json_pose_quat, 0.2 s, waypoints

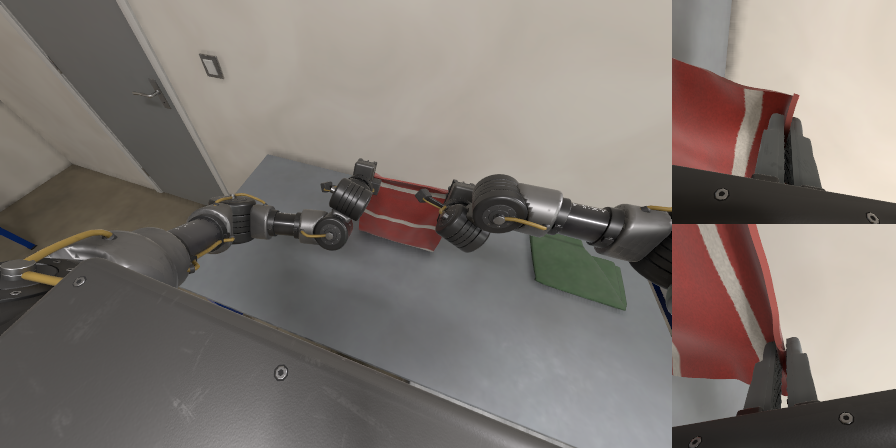R 641 -113 1153, 91 0 -42, 42 1 91, 7. L 640 113 1153, 91 0 -42, 42 0 91, 3. Base. Head 20 54. Camera 119 26 1626, 55 20 -81, 34 -94 0
{"right": {"position": [0.641, -0.113, 1.153], "rotation": [0.379, 0.594, 0.599, 0.380], "gripper": 0.007}, "left": {"position": [0.640, 0.113, 1.153], "rotation": [0.383, 0.595, 0.595, 0.380], "gripper": 0.003}, "base": [0.000, 0.000, 0.000], "head": [0.350, 0.948]}

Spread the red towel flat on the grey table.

{"right": {"position": [0.615, -0.114, 1.127], "rotation": [0.381, 0.594, 0.598, 0.380], "gripper": 0.008}, "left": {"position": [0.614, 0.111, 1.126], "rotation": [0.380, 0.595, 0.597, 0.380], "gripper": 0.001}, "head": [0.347, 0.948]}
